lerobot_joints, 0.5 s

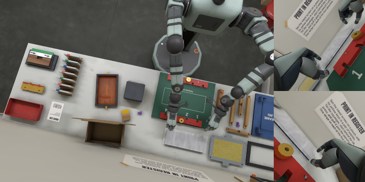R joints 110 -5 21 60 14 18 -9, 759 -64 53, 49 4 -87, 87 7 49, 16, tips 13 19 105, 13 59 105, 5 36 63, -8 34 55. L joints 116 23 38 82 12 20 -40, 709 145 71, 41 -7 -91, -89 18 -42, 25, tips 12 -13 104, 12 -65 105, 6 -36 62, -8 -34 55. Torso joints 635. Base. Camera 756 -284 1097, -16 -3 -99, -22 97 1
{"right_j1.pos": 109.9, "right_j2.pos": -5.2, "right_j3.pos": 21.1, "right_j4.pos": 60.3, "right_j5.pos": 14.4, "right_j6.pos": 18.4, "right_j7.pos": -9.1, "right_grip.pos": 20, "right_thumb_x.pos": 12.5, "right_thumb_y.pos": 19.2, "right_thumb_z.pos": 104.7, "right_index_x.pos": 13.1, "right_index_y.pos": 59.4, "right_index_z.pos": 105.4, "right_middle_x.pos": 5.0, "right_middle_y.pos": 36.3, "right_middle_z.pos": 62.8, "right_ring_x.pos": -8.1, "right_ring_y.pos": 33.8, "right_ring_z.pos": 55.0, "left_j1.pos": 115.7, "left_j2.pos": 22.7, "left_j3.pos": 38.1, "left_j4.pos": 81.6, "left_j5.pos": 12.1, "left_j6.pos": 19.5, "left_j7.pos": -40.0, "left_grip.pos": 31, "left_thumb_x.pos": 12.4, "left_thumb_y.pos": -13.3, "left_thumb_z.pos": 104.1, "left_index_x.pos": 12.3, "left_index_y.pos": -65.2, "left_index_z.pos": 105.5, "left_middle_x.pos": 5.5, "left_middle_y.pos": -36.1, "left_middle_z.pos": 62.2, "left_ring_x.pos": -8.1, "left_ring_y.pos": -33.6, "left_ring_z.pos": 55.5, "t1.pos": 635.4, "forward.pos": 0.0, "left.pos": 0.0, "turn_left.pos": 0.0}

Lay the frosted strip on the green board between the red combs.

{"right_j1.pos": 110.0, "right_j2.pos": -5.2, "right_j3.pos": 21.1, "right_j4.pos": 60.5, "right_j5.pos": 14.4, "right_j6.pos": 18.5, "right_j7.pos": -9.1, "right_grip.pos": 20, "right_thumb_x.pos": 12.7, "right_thumb_y.pos": 19.2, "right_thumb_z.pos": 104.7, "right_index_x.pos": 12.7, "right_index_y.pos": 59.0, "right_index_z.pos": 105.7, "right_middle_x.pos": 5.0, "right_middle_y.pos": 36.3, "right_middle_z.pos": 63.2, "right_ring_x.pos": -8.1, "right_ring_y.pos": 33.8, "right_ring_z.pos": 54.9, "left_j1.pos": 107.9, "left_j2.pos": 19.2, "left_j3.pos": 37.5, "left_j4.pos": 68.2, "left_j5.pos": 8.7, "left_j6.pos": 21.1, "left_j7.pos": -38.9, "left_grip.pos": 31, "left_thumb_x.pos": 13.1, "left_thumb_y.pos": -12.8, "left_thumb_z.pos": 104.1, "left_index_x.pos": 12.3, "left_index_y.pos": -65.1, "left_index_z.pos": 105.5, "left_middle_x.pos": 5.5, "left_middle_y.pos": -36.1, "left_middle_z.pos": 62.3, "left_ring_x.pos": -8.1, "left_ring_y.pos": -33.6, "left_ring_z.pos": 55.6, "t1.pos": 635.4, "forward.pos": 0.1, "left.pos": 0.0, "turn_left.pos": 0.0}
